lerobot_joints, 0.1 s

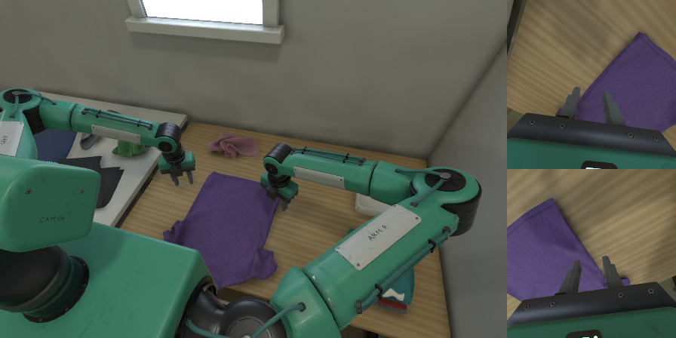R joints 96 44 -113 115 87 -72 94, 500 -197 120, -3 -1 -100, -41 -91 3, 38. L joints 97 38 -113 113 89 -71 98, 506 152 120, -4 1 -100, 41 -91 -3, 40. Torso joints 628. Base. Camera 35 -288 871, 60 22 -77, 28 -96 -5
{"right_j1.pos": 96.3, "right_j2.pos": 44.4, "right_j3.pos": -113.3, "right_j4.pos": 115.2, "right_j5.pos": 87.4, "right_j6.pos": -72.4, "right_j7.pos": 94.0, "right_grip.pos": 35, "left_j1.pos": 96.6, "left_j2.pos": 37.5, "left_j3.pos": -113.4, "left_j4.pos": 112.6, "left_j5.pos": 89.2, "left_j6.pos": -71.4, "left_j7.pos": 97.8, "left_grip.pos": 36, "t1.pos": 627.6, "forward.pos": 0.0, "left.pos": 0.0, "turn_left.pos": 0.0}

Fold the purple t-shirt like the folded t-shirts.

{"right_j1.pos": 95.0, "right_j2.pos": 42.1, "right_j3.pos": -112.7, "right_j4.pos": 110.5, "right_j5.pos": 87.2, "right_j6.pos": -71.3, "right_j7.pos": 86.6, "right_grip.pos": 35, "left_j1.pos": 95.3, "left_j2.pos": 34.7, "left_j3.pos": -112.8, "left_j4.pos": 107.3, "left_j5.pos": 89.0, "left_j6.pos": -71.0, "left_j7.pos": 89.8, "left_grip.pos": 36, "t1.pos": 627.6, "forward.pos": 0.0, "left.pos": 0.0, "turn_left.pos": 0.0}
